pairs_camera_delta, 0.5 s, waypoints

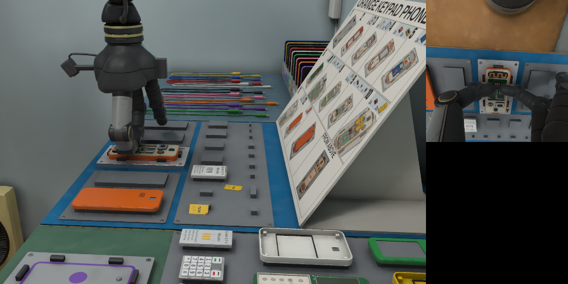R -138 8 746, 0 93 36, 6 -36 93, 8, tips 0 -16 158, 30 119 161, 0 15 160, -30 122 160. Camera 293, 0 -94 -35

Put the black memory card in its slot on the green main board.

rotation rx=-0.1 ry=+0.2 rz=+0.4 grip=-1 thumb thumb_x=+0 thumb_y=+1 thumb_z=+0 index index_x=+0 index_y=-1 index_z=+1 middle middle_x=+0 middle_y=+0 middle_z=+0 ring ring_x=+0 ring_y=+0 ring_z=+0
